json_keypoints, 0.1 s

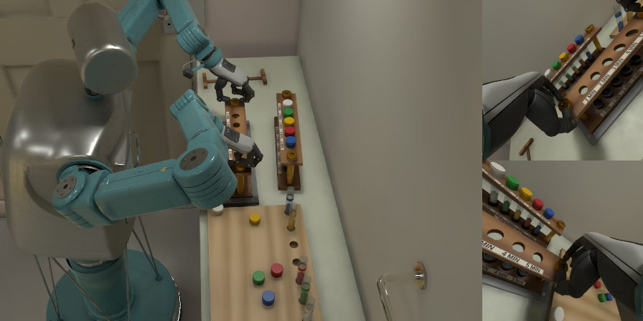R 444 -60 110, 5 0 -100, 97 -22 5, 12, tips 13 29 104, 17 67 107, 6 44 67. L 450 192 111, 5 -1 -100, -97 22 -5, 12, tips 20 -28 105, 17 -66 107, 6 -44 67. Base. Camera 367 -966 1066, 6 70 -72, 100 -8 0
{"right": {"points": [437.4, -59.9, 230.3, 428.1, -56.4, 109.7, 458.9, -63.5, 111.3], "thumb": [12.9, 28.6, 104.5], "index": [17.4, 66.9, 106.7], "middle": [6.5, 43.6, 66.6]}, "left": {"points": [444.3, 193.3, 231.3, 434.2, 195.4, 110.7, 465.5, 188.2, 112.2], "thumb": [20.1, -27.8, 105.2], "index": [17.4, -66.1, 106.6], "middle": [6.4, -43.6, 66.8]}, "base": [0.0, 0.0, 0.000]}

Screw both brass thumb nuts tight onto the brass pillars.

{"right": {"points": [438.6, -59.0, 219.4, 434.3, -56.9, 99.1, 452.2, -65.6, 99.9], "thumb": [18.8, 44.3, 98.9], "index": [20.5, 49.3, 99.4], "middle": [6.5, 43.7, 63.6]}, "left": {"points": [446.4, 192.1, 220.3, 441.5, 193.9, 100.0, 459.5, 185.2, 100.8], "thumb": [19.0, -44.5, 98.3], "index": [20.7, -49.4, 99.1], "middle": [6.4, -43.6, 63.8]}}
